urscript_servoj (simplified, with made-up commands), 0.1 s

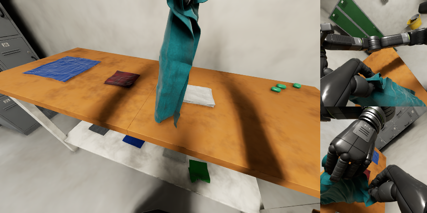R joints 141 24 -64 48 105 -101 -19, 549 -153 1252, 14 4 -99, 52 85 11, 0, tips 16 41 125, 19 55 126, 4 50 126, -13 47 122, -27 49 110. L joints 139 -2 -64 38 135 -98 -47, 454 -96 1225, 3 -22 -98, 39 90 -19, 0, tips 8 -47 121, 20 -53 126, 3 -59 127, -13 -48 121, -27 -50 109. Torso joints 136. Head -10 30. Camera 205 -17 1213, 71 -15 -69, -16 -99 4
right: servoj([2.4680, 0.4179, -1.1098, 0.8391, 1.8339, -1.7577, -0.3333])
right: rq_move(255)
right: set_thumb([0.016, 0.041, 0.125])
right: set_index([0.019, 0.055, 0.126])
right: set_middle([0.004, 0.050, 0.126])
right: set_ring([-0.013, 0.047, 0.122])
right: set_little([-0.027, 0.049, 0.110])
left: servoj([2.4225, -0.0274, -1.1135, 0.6586, 2.3546, -1.7042, -0.8266])
left: rq_move(255)
left: set_thumb([0.008, -0.047, 0.121])
left: set_index([0.020, -0.053, 0.126])
left: set_middle([0.003, -0.059, 0.127])
left: set_ring([-0.013, -0.048, 0.121])
left: set_little([-0.027, -0.050, 0.109])
set_torso([0.136])
set_head([-0.1707, 0.5191])

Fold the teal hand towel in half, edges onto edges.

right: servoj([2.4627, 0.4200, -1.1102, 0.8436, 1.8342, -1.7556, -0.3329])
right: set_thumb([0.020, 0.075, 0.107])
right: set_index([0.020, 0.034, 0.117])
right: set_middle([0.005, 0.041, 0.121])
right: set_little([-0.027, 0.049, 0.109])
left: servoj([2.4183, -0.0315, -1.1142, 0.6512, 2.3544, -1.7085, -0.8301])
left: set_thumb([0.018, -0.069, 0.110])
left: set_index([0.020, -0.034, 0.117])
left: set_middle([0.004, -0.046, 0.121])
left: set_ring([-0.013, -0.047, 0.121])
set_torso([0.138])
set_head([-0.1732, 0.5194])
